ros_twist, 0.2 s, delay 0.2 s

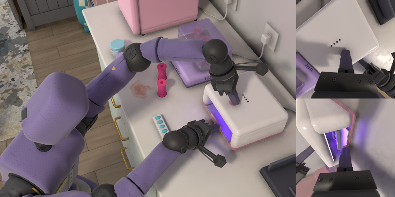R 466 290 28, 38 79 -48, -18 -45 -88, 0. L 499 352 104, 41 2 -91, 6 -100 0, 0. Camera 570 -296 859, -30 57 -76, 91 41 -5

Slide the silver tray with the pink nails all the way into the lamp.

right_twist: {linear: {x: 0.000, y: 0.002, z: -0.001}, angular: {x: 0.00, y: 0.00, z: 0.00}}
right_gripper: {position: 0.000}
left_twist: {linear: {x: 0.000, y: 0.000, z: 0.000}, angular: {x: 0.00, y: 0.00, z: 0.00}}
left_gripper: {position: 0.000}
